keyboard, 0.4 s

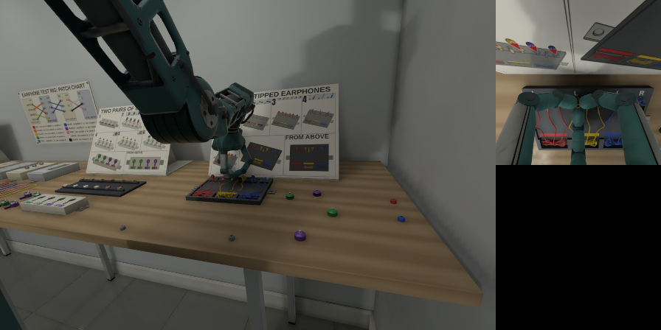R -67 235 647, 2 100 4, 66 2 -75, 7, tips 0 -12 136, 10 6 136, -10 6 135. Base. Camera 255, -3 30 95, 100 10 0

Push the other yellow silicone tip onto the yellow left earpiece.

> f2 w1 x7
